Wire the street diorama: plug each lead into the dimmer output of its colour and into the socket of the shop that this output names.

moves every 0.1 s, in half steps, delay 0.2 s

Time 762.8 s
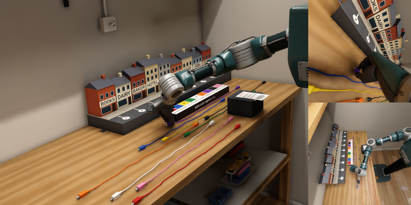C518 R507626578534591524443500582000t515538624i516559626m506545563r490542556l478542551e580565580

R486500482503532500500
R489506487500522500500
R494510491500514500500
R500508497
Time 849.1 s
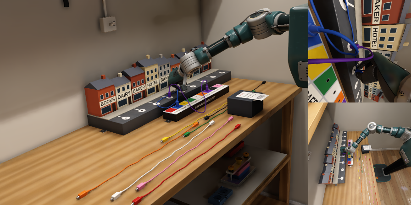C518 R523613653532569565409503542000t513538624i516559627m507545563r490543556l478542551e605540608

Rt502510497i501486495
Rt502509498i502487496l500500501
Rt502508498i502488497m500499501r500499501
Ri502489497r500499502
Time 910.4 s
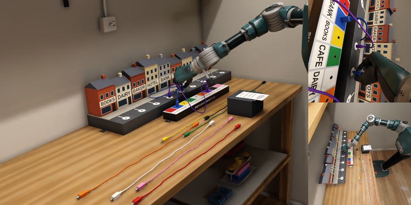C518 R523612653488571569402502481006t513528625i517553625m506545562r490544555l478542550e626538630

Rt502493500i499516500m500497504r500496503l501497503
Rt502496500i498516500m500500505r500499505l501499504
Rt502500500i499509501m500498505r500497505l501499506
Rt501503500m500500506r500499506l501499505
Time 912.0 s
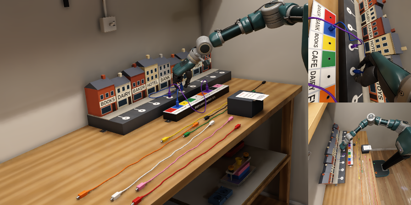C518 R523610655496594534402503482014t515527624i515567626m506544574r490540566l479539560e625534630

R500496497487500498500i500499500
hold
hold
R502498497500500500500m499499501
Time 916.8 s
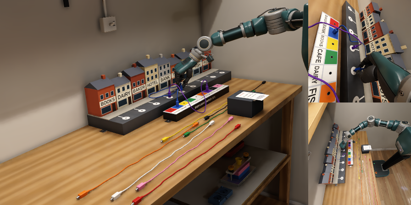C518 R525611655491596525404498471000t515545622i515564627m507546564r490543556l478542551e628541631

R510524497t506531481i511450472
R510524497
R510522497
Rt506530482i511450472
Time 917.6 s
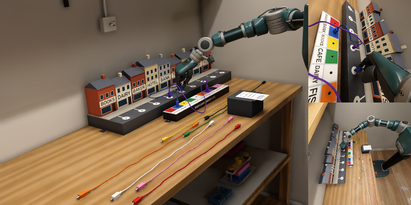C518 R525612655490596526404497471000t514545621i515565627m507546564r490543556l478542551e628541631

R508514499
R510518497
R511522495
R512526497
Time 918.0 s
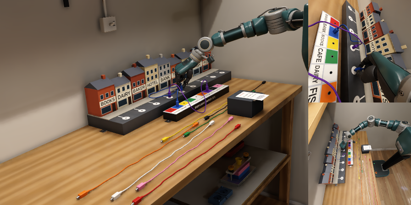C518 R525612655490596526404498471000t514545621i515565627m507546564r490543556l478542551e628541631

R512528497
R511530498
hold
R511528498
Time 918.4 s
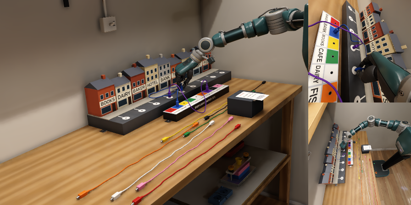C518 R525612655489596526404497471000t514545621i515565627m507546564r490543556l478542551e629542631

hold
hold
R511526495499514494500
R510526493499530494500
R510526493500538493500e479458495
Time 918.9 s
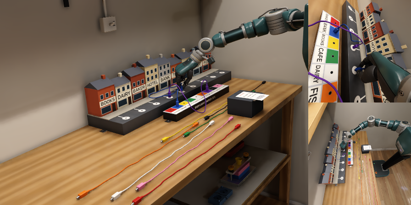C518 R525612655489596526404497472000t514546621i515565627m507546564r490543556l478542551e629542631

R507520493499540494500e474456491
R507520493499540494500e474474491
R509522494499536494500e485498494
R511520495499510494500
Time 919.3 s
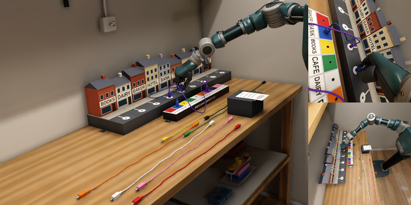C518 R525613654497596527400497498000t512545621i515565627m507546563r490543556l478542551e626534630

R513520499499482494500
R513520502501466496500
R513520502501462496500
R512520504501460496500
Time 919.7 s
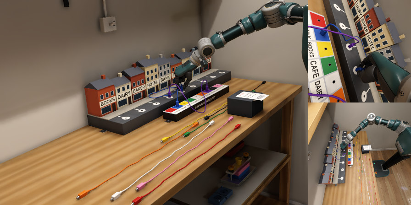C518 R525613654497596527400497499000t512545621i515565627m507546563r490543556l478542551e625533630

R510520503498462496500
R510520500498476496500
hold
R510520497501498496500
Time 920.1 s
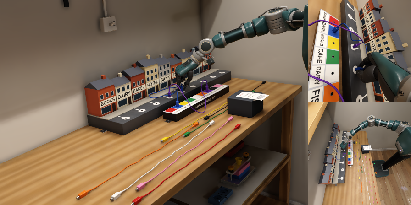C518 R526613655490596526404497473000t515545621i515565627m507546563r490543556l478542551e629541631

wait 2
Rt505529483i511450473
R510522497
R507516497t505528484i511451474
R504508498
R501500498
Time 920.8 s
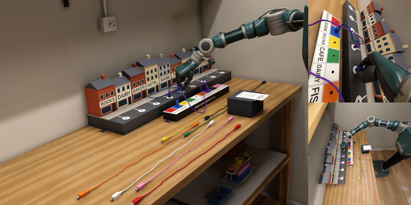C518 R526613655489596526404497471000t515546621i515565627m507546563r490543556l478542551e629543631

R500494497
Re490492497
hold
hold
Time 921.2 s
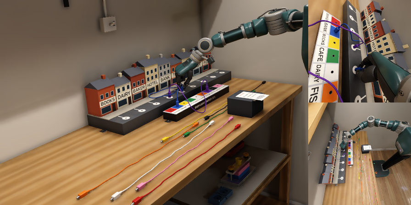C518 R526613655491596525404499471000t516545622i515565627m507545563r490543556l478542551e628542631

hold
R501500498
R502502497t504528484i510453475
Rt502518491i507463484m500500502r500500502l500499501
Rt500498499i503485494m500499504r500499504l501498505
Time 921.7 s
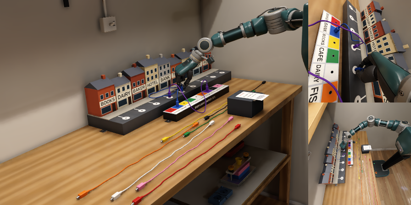C518 R525613655491596526404499471000t516544622i515564627m507545563r490543556l478542551e628541631

Rt499483502i501501498m499498509r500499506
Rt499482502i500505498m499499506r500499504l501499506
Rt499483503m499500504l500499504
R501500496t499493501i499503499m500500505r500500502
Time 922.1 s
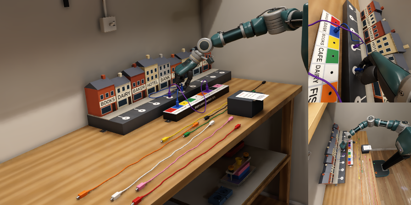C518 R525613655491596526404499471004t516535623i516565626m506543569r490541561l479540556e628541631

Rt500499500m500500505r500500502l500500502
R499498494m500501506r500500502
R501476491t500501500i500499500m500501505r500500502
R508450489t500502500m500501502r500499502
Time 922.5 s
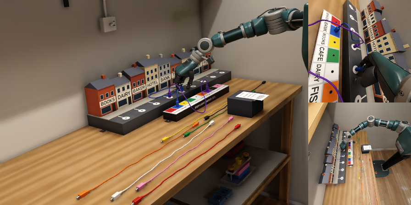C518 R526613655491596526404499471017t515525624i515569625m506543574r490541564l478539559e628541631

R521434495501502498500i500497500m500500498
R540430507504508498500t500503499i500499500
R561440517510518497500t501515496i502487497m500499497r500500498l501500498e555436516
R577442526516528499500t500499500i500497499m500500499r500500501l501500500e565432515
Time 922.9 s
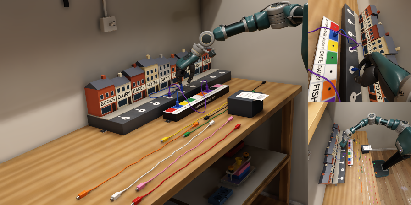C518 R529604654493596526404500472015t515527624i515569625m506544576r490540566l478539560e631536632

R591450531517532500500t501511497i501482495m500500498r500500499l500500499e573438511
R597484533515532496500t500493502i499504501m500500501r500500501l500500501
R593496535514530495500t501506499i501494499m500500499r500500499l500500499
R593496535514530495500t499492502i499507502m500500501r500500501l500500501
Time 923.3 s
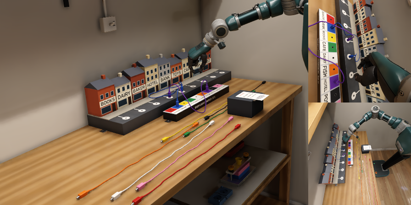C518 R546594661500593537400503491002t516535622i516560623m506544573r490540565l479539559e645523635

R596498535514528495500
R597500536514528495500
R596506538514526495500i499502501
R595510537514524495500
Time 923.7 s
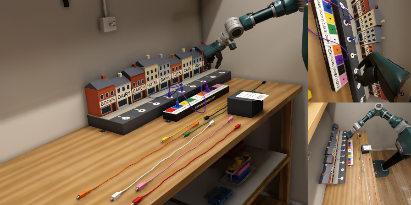C518 R566594669511589544401506512011t515529624i516565625m506543574r490540566l478539560e660521636

R595512537514524495500
R595512537514526498500
R593516538514526498500
R593518538514526495500
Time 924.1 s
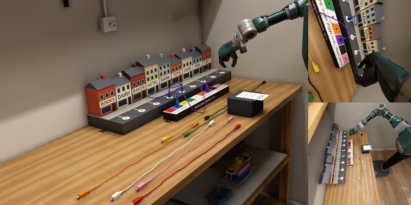C518 R586596678522584549405507531013t515527624i515567626m506543574r490540566l478539560e674524635

R593522538514528495500
R591526539515530496500
R591532539515530496500
R586536538516530495500
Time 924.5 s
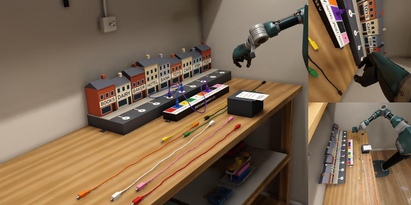C518 R606600686534579552413505549013t515527624i515567626m506543574r490540566l478539560e686529633

R579542535515528496500
R568548529512522497500
R549546521507512497500
R531536512
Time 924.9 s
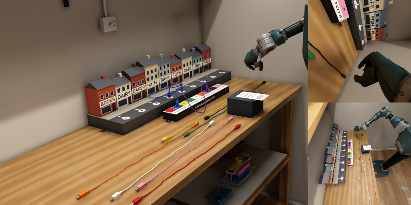C518 R624608694546572551425501566013t515527624i515567626m506543574r490540566l478539560e691533631

R512518504
R504506498500502500500
hold
R500498497
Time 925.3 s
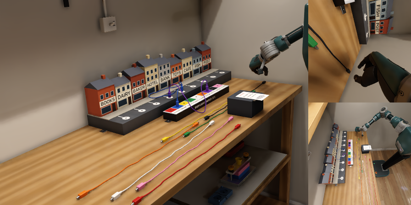C518 R630614697549571551427500569013t515527624i515567626m506543574r490540566l478539560e691535631

hold
hold
R505514506500496500500
R510530517500494500500
R514538522500494500500
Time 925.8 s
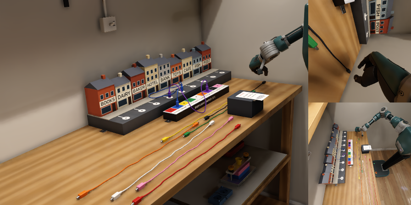C518 R630615697549571551428500569013t515527624i515567626m506543574r490540566l478539560e691535631

R512536521502496501500
R511532515502496501500
R510526510
R510522507
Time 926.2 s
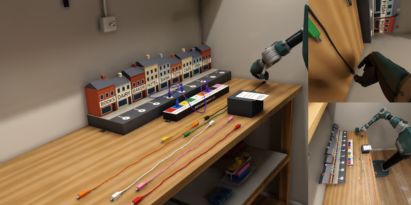C518 R632623702547571553425500567013t515527624i515567626m506543574r490540566l478539560e689537631

R508518506
R505512504
hold
hold
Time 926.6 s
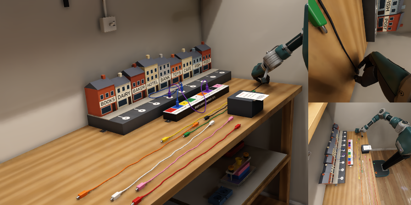C518 R634627704546571553425500566013t515527624i515566626m506543574r490540566l478539560e687539632

Rt501503500i501497500
Rt501505500i501494500
R502500497
R502500497t501505500i501493500
Rt500504500i501492499
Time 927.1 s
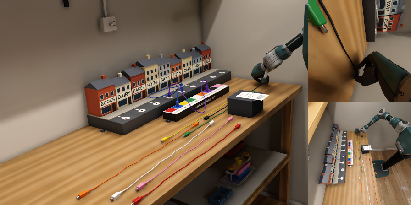C518 R634627704546571554425499566009t515530624i515565626m506543574r490540566l478539560e687539632

Rt500504500i501492499
Rt500504500i501492499
Rt500504500i501493499
Rt501506498i502491497r500500499l501500499
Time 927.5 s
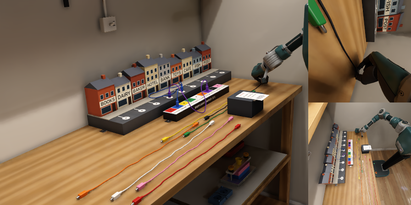C518 R634627704546571554425499566002t515534624i515560626m506543574r490540566l478539560e687539632

Rt502517494i504480492m500500497r500500497l501500497
Rt503527487i506471485
Rt504528487i506469484m500500497r500500497l501500497
Rt504528487i506468483m500500497r500500497l501500497
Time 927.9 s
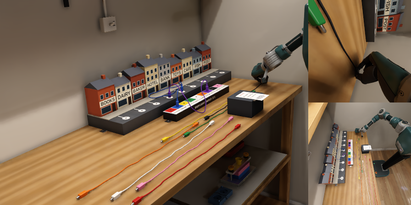C518 R634627704546570554425499566000t515537624i517558626m506544573r490540564l479539558e687539632

Ri506469484m500500497r500500497
Rm500500497r500500497l500500498
Rm500500497r500500497l500500498
hold
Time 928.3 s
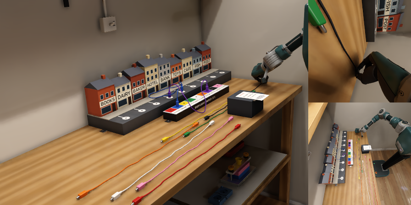C518 R634627704546571554425499566000t515537624i516557626m506544569r490540561l479539555e687539632

Rm500500497r500501498l500501498
hold
Rm500500497r500501498
hold
R502498497m500501498r499501499l500501499
R501484496498504503500
R500470497497508510500
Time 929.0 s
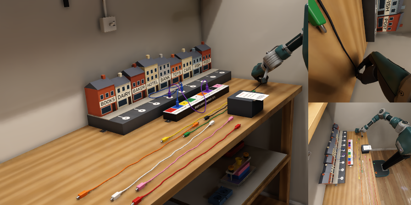C518 R634627704546571554425499566000t515537624i516557626m507544564r491541557l479540552e687539632

R496464502496512519500t503522491i504475489r500502499l500501499
R495472504496516526500t503513496i503483494m500500499
R488474506495520531500i502484494
R484476508494522533500
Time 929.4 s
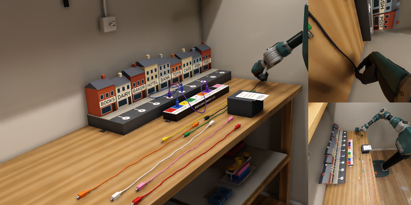C518 R634623704544575550428495569000t515537624i516557626m507545563r490542556l478542551e690538631

R480474510493522534500
R479474512493520534500
R472474514494520533500
R471474516494520533500
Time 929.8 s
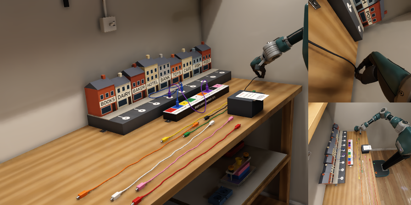C518 R630619706532586541442484580001t516535624i516557626m507545562r490543556l478542551e691537630

R465474517494522533500
R465476517494522533500
R463476517494520533500
R463476520495520534500
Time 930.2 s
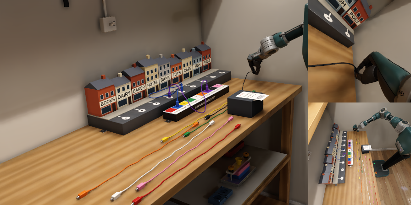C518 R624614710515593533459476588001t516535624i516557626m507545562r490543556l478542551e690537631

R461478519495520534500
R461480519494522533500
R461482519494522533500
R461482519494520533500
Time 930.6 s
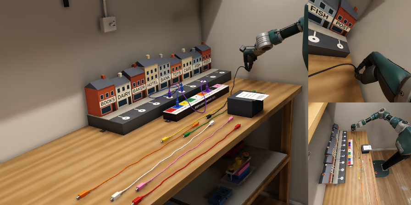C518 R615610714497596528479472594001t516535624i516557626m507545562r490543556l478542551e686537633

R463484517494520533500
R463486517494520533500
R465490517494522533500e469504505
R468492517495522534500t502515495i503486495m500500501
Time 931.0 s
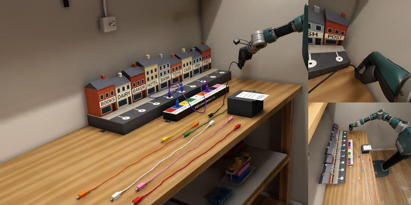C518 R606606718478594525500474597001t516535624i516557626m507545562r490543556l478542551e680539634

R471494513495520534500
R475498511494520533500
R476500510494520533500
R480504508494522533500
